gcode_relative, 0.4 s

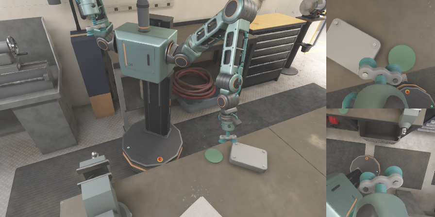R 478 66 1373, 10 20 -98, 92 -40 2, 40. L 411 601 953, 30 24 -92, 28 -95 -16, 40. Camera 1018 547 1598, -70 -30 -65, -39 92 0

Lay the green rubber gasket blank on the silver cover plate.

T1 G91 G1 X-0.1 Y0.0 Z0.0
T2 G91 G1 X-3.3 Y-55.9 Z8.4 A5.4 B-2.4 C-3.8 S40.0
